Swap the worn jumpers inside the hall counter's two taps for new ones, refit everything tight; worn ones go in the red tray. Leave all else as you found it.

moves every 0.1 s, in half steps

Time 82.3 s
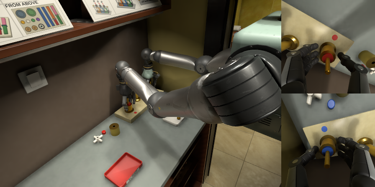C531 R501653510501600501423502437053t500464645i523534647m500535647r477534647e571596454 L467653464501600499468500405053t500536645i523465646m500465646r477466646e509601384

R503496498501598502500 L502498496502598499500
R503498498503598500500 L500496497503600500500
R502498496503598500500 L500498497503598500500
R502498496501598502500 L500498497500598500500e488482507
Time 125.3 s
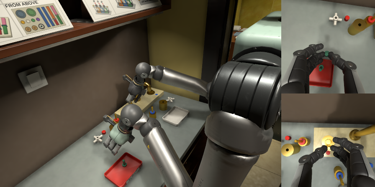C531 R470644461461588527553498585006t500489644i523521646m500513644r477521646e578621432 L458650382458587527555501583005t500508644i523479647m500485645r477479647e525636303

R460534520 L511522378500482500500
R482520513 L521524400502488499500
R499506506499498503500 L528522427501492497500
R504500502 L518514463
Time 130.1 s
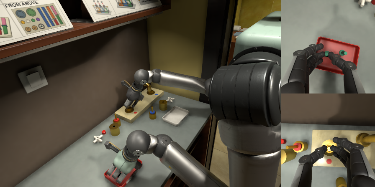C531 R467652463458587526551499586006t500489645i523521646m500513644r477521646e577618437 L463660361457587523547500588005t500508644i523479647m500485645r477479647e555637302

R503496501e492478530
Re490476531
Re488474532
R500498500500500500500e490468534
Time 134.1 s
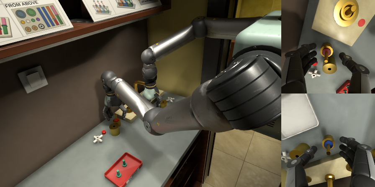C531 R502656454501600501416501445061t500460645i523540647m500539647r477539647e566553470 L452656442500600499596499471062t500540645i523460647m500461647r477461647e505609371

hold
hold
L501498497
L501498494
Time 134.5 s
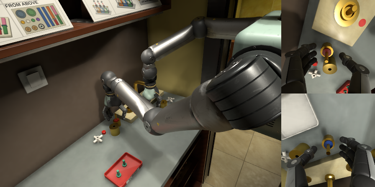C531 R502656454501600501416501445061t500460645i523540647m500539647r477539647e566553470 L451656442500600499596499471062t500540645i523460647m500461647r477461647e505609370

hold
hold
hold
R502516496t500503500i500497500m500497500r500497500 L499514498t500497500i500503500m500503500r500503500
R502532496t500507500i500493500m500493500r500493500 L499528498499502498500t500493500i500507500m500507500r500507500
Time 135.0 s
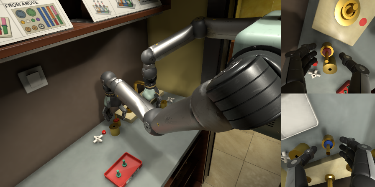C531 R502657454501600501416501445061t500460645i523539647m500538647r477539647e566554470 L451658442500600499596499471061t500540645i523461647m500461647r477461647e505609370

R501536497t500510500i500490500m500490500r500490500 L501534497t500490500i500510500m500510500r500510500
R500528500t500512500i500489500m500489500r500489500 L501528497502500499500t500488500i500511500m500511500r500511500
R503516498t500512500i500489500m500489500r500489500 L502516496t500488500i500512500m500511500r500511500
Rt500512500i500488500m500488500r500488500 Lt500488500i500512500m500512500r500512500
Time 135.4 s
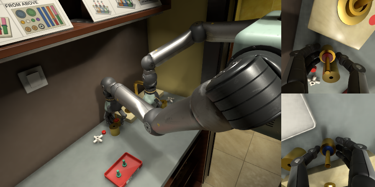C531 R502664453501600501416501445038t500471645i523527647m500527647r477527647e565558468 L451664442502600499596498470039t500528645i523473647m500472647r477473647e505609370

Rt500501500i500499500m500499500r500499500 Lt500498500i500501500m500501500r500501500
Rt500505498i500500499m500497498r500500499 Lt500495498i500500499m500503498r500500499
Rt500511496i500499498m500494497r500499498 Lt500490496i500502498m500507497r500501498
R502494499t500514495i500496498m500491497r500496498 L502494499t500486495i500505498m500510497r500505498
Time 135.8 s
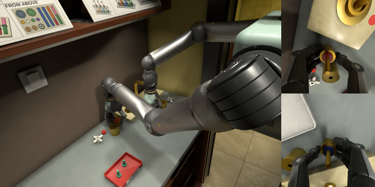C531 R502664453501600501416501445035t500474645i523523646m500527647r477523646e565558469 L451664441502600499595498470036t500526645i523477646m500472647r477477646e505609370

R502472499 L502478499t500488496
R496448498503498501500t500512496i500495499m500486497r500495499 L502460499500498500500t500487496i500505499m500514497r500505499
R478432496507488503500i500496500 L502450499500486500500i500505499m500515497
R455426495513474505500m500483496r500497500 L502450499498472501500
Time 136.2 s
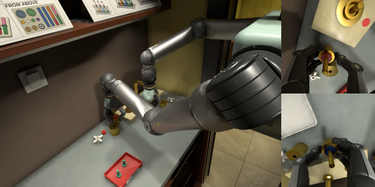C531 R499655454500600503419502442034t500477644i523520645m500528647r477518644e565553468 L451658442502600499597498475034t500523644i523480645m500471647r477482645e505609371

R427426507518458509500t500511497e459446455 L501454497498462501500i500505499m500516496r500502500
R409432524521446510500i500497499e454450444 L501458497500456500500e490490507
R404444544523438508500e457466445 L502466496500460500500e492484506
R410458560523436508500e466480455 L502472496500468500500
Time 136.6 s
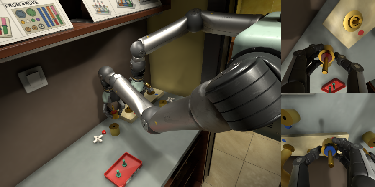C531 R483642457491599514441506420034t500477644i523519645m500528647r477517645e556542458 L451650442502600499600498501034t500523644i523480646m500471647r477484645e503607371

R424482570523436508500e473498465 L505486497498480501500
R437502568520444508500
R456522555516456506500
R473532538512468506500 L502498499500500500500
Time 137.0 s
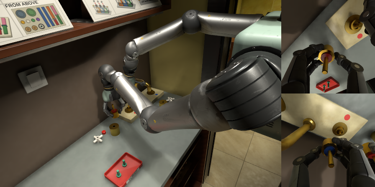C531 R465641473477595523484519403034t500477644i523519645m500528647r477517645e552544453 L451648442501600499599499513034t500523644i523480646m500471647r477484645e503607371

R490524517506482505500
hold
L505494497
hold
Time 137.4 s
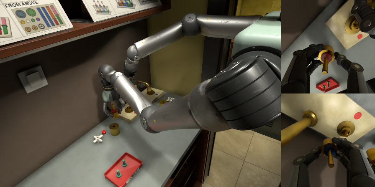C531 R463645476473593523491522403034t500477644i523519645m500528647r477517645e552546453 L451648442501600499599499513034t500523644i523480646m500471647r477484645e503607371

hold
hold
R504498499
hold
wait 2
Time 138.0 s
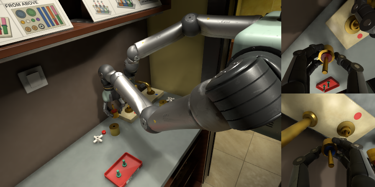C531 R463645476473593523491522403034t500477644i523519645m500528647r477517645e552546454 L451648442501600499599499513034t500523644i523480646m500471647r477484645e503607371

Re497514495
Re499532503 Le499496506
Re503540508
R506498501t500512497i500496499m500483496r500499500e502542506
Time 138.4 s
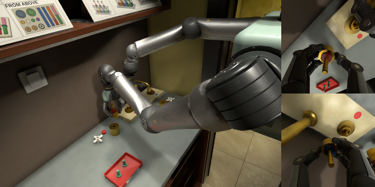C531 R463645476473593523491521403034t500477644i523519645m500528647r477517645e553550455 L451648442501600499599499513034t500523644i523480646m500471647r477484645e503607371

Re499548503
Re503544501 Lt500488497m500517496
Re501538497
R506498498e501538497
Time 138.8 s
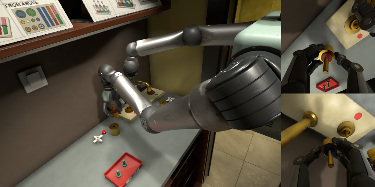C531 R463645476473594523491521403033t500477645i523519645m500528648r477516645e555559457 L451648442501600499599499513034t500524645i523480646m500472647r477484645e503607371

Re500538493
Re499538491
Re502544492
Re505562489
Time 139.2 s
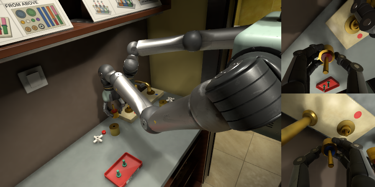C531 R463644476472593523491521403033t500477645i523519645m500528648r477516645e556565458 L451648441501600499599499513034t500524645i523481646m500472647r477484645e503607371

R510504500501502497500e503552486
R506498498e498532487
Re499528488
Re502530489
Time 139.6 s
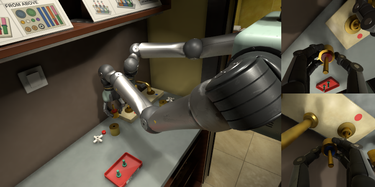C531 R464645476474594523491522403033t500477645i523519645m500528648r477516645e557575456 L451648442501600499599499513034t500524645i523481646m500472647r477484645e503607371

Re503536486
Re504536485
Re504536485
R503496498e505536482
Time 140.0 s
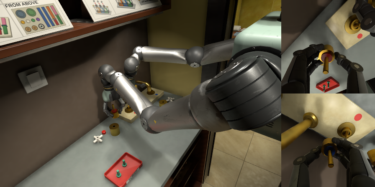C531 R463645476473593523491522403033t500477645i523519645m500528648r477516645e559583453 L451648442501600499599499513034t500524645i523481646m500472647r477484645e503607371

Re505538479
Re505536479
R505498497500500500500e506538477
Re506534477
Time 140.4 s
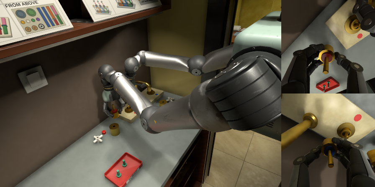C531 R464645476473594523491521403033t500477645i523519645m500528648r477516645e561593449 L451648442501600499599499513034t500524645i523481646m500472647r477484645e503607371

R503496498
hold
hold
R503490498
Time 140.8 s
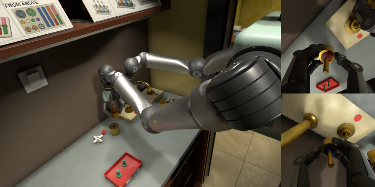C531 R464645476473594523491522403033t500477645i523519645m500528648r477516645e561595447 L451648442501600499599499513034t500524645i523481646m500472647r477484645e503607371

R506468498504500502500
R506440498508498504500e497502495 L502496499500498500500
R512412504509498506500m500482495
R521394512510498508500 L504494499501504502500
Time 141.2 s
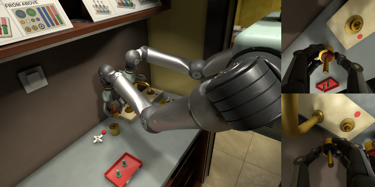C531 R464634477470591527491526404033t500477645i523519645m500528648r477516645e561597445 L451648442502600499599499514034t500524645i523481646m500472647r477484645e503607371

R529390524511498505500 L516490513501518502500
R534396535509498503500e485492481 L529486531500534500500
R541416549506498501500e493498486 L540480548502550499500
R551442560502498496500 L546478556502558499500
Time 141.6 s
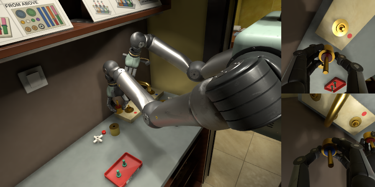C531 R473611487467589532492532405033t500477645i523519645m500528648r477516645e558596440 L457645450502600499599498484034t500524645i523480646m500472648r477484645e505605375

R557472568497496492500 L548480559501560502500
R558498569493494486500e507486527 L547482557501560502500
R562526569485494479500e510482539 L541490549502554499500
R563544563480494475500e512468552 L532496539502542499500
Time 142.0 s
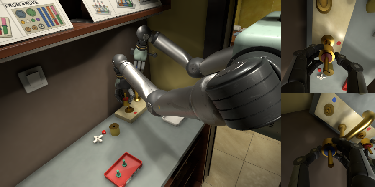C531 R486614503478595523500524403033t500477645i523518645m500528648r477516645e558594444 L466643462501600499583498444034t500524645i523481646m500472648r477484645e509598383

R563556552478492472500 L518508519500522500500
R562562540474492469500 L507516503
R556568524476492473500 L501524494
R548570513481494479500 L501522494
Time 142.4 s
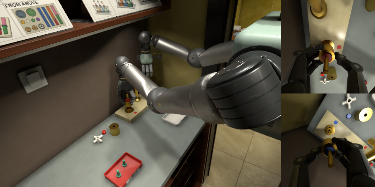C531 R498629511498600504509504401033t500477645i523518645m500528648r477516645e562586456 L468648464501600499580498440034t500524645i523481646m500472648r477484645e510596384

R529572504489496488500 L501512494
R513570498 L501502494
R504566495
R501560494
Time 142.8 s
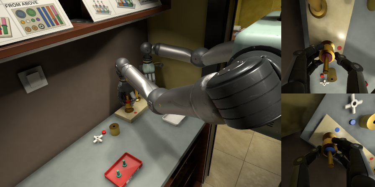C531 R501646512501600501511501401033t500477645i523518645m500528648r477516645e567587460 L468649464501600499580498440034t500524645i523481646m500472648r477484645e510597384

R502534496
hold
hold
hold
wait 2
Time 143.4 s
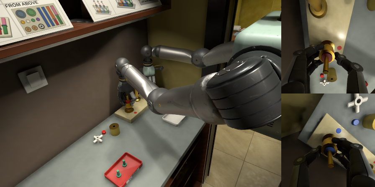C531 R501649512501600501511501401033t500477645i523518645m500528648r477516645e568588461 L468649464501600499580498440034t500524645i523481646m500472648r477484645e510597384

hold
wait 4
R503492491
R502492489
hold
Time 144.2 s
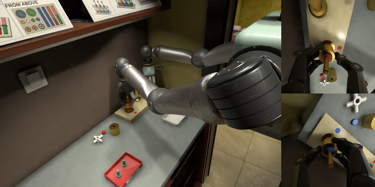C531 R500649511501600501511501401033t500477645i523518645m500528648r477516645e568589460 L468649464501600499580498440034t500524645i523481646m500472648r477484645e510597384

hold
hold
R503494493 L501496494
R503496491 L500496493
R502496489 L498498494
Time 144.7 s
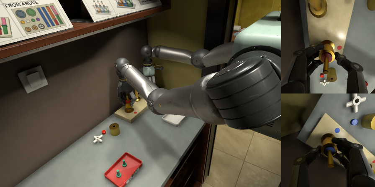C531 R501649511501600501511501401033t500477645i523518645m500528648r477516645e568589460 L467649463501600499580498440034t500524645i523481646m500472648r477484645e510597384

R503496491 L499502496
R503496493 L501502497
R504500495 L502502496
R502502496 L502500496
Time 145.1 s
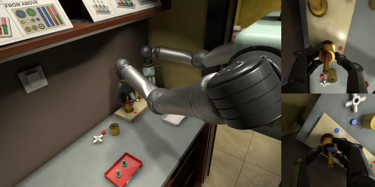C531 R500650510501600501511501401033t500477645i523518645m500528648r477516645e568590460 L467651464501600499580498440034t500524645i523481646m500472648r477484645e509597384

R502502496 L501502494
R502502496 L499502496
R502504496 L499502498
R502504496 L499500498
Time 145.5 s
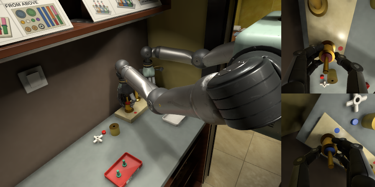C531 R500650510501600501511501401033t500477645i523518645m500528647r477516645e568589460 L467652464501600499580499440034t500524645i523481646m500472648r477484645e509597384

R501506494 L499500496
R502506492 L500500493
R503496498t500511497m500481494r500499500 L501496497
hold
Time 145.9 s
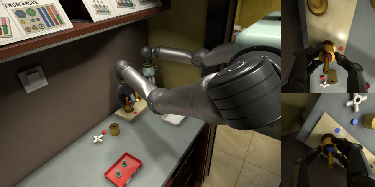C531 R500650511501600501511501401033t500477645i523518645m500528647r477516645e568589460 L467652463501600499580498440034t500524645i523481646m500472648r477484645e509597384

hold
hold
hold
hold
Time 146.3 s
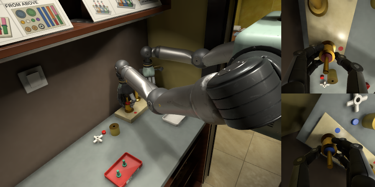C531 R500650511501600501511501401033t500476645i523518645m500527647r477516645e568589460 L467652464501600499580498440034t500524645i523481646m500472648r477484645e509597384

L499498496
L499500496
hold
L498498494
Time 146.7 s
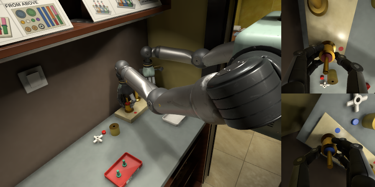C531 R500650511501600501511501401033t500476645i523518645m500527647r477516645e568589460 L467652463501600499580498440034t500524645i523481646m500472648r477484645e509597384

L499496491
L500496490
L503496493
L504496495t500488497m500517495
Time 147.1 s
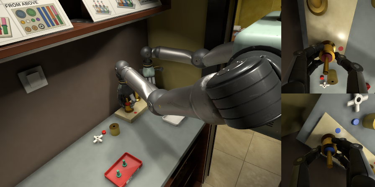C531 R500650511501600501511501401033t500476645i523518645m500527647r477516645e568589460 L467653463501600499580498440034t500524645i523481646m500472648r477484645e509598383

L505496497
L503496498
R503494493 L501498497
L499500496
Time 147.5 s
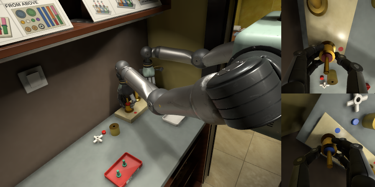C531 R500650511501600501511501401033t500476645i523518645m500527647r477516645e568589460 L467653463501600499580498440034t500524645i523481646m500472647r477484645e509597384

L500502493
L498502494
L498504494
hold
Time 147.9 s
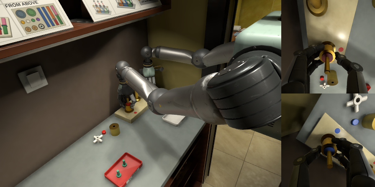C531 R500650511501600501511501401033t500476645i523518645m500527647r477516645e568589460 L467653464501600499580499440034t500524645i523481645m500473647r477484645e509597384

hold
R502490496
R502486496
R501488494
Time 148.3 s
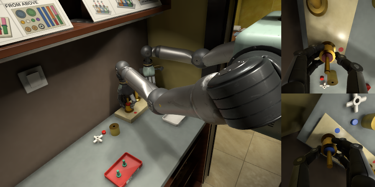C531 R500649511501600501511501401033t500476645i523518645m500527647r477516645e568589460 L467653464501600499580499440034t500524645i523481645m500473647r477484645e509597384

hold
hold
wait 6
R501496497
hold
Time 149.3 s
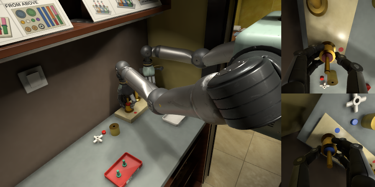C531 R500649511501600501511501401033t500476645i523518645m500527647r477516645e568589460 L467653464501600499580499440034t500524645i523481645m500473647r477484645e509597384

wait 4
R502498496
R502502496
R502504496
R501504494
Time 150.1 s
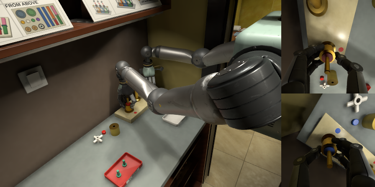C531 R500650511501600501511501401033t500476645i523518645m500527647r477516645e568588461 L467653464501600499580499440034t500524645i523481645m500473647r477484645e509597384

R499504496
R499502498
R499500498
R500498493
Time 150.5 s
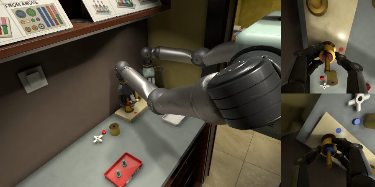C531 R500651511501600501511501401033t500476645i523518645m500527647r477516645e568588461 L467653464501600499580499440034t500524645i523481645m500473647r477484645e509597384

hold
R503498491
R504498492
R505498494
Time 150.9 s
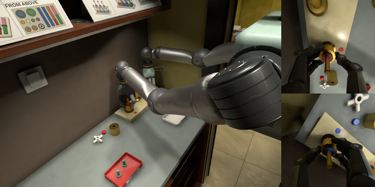C531 R500651511501600501511501401033t500476645i523518645m500527647r477516645e568589461 L467653464501600499580499440034t500524645i523481645m500473647r477484645e509597384

R506498498
R504498499 Lt500487495i500502499m500515495
R500498500
R499500496
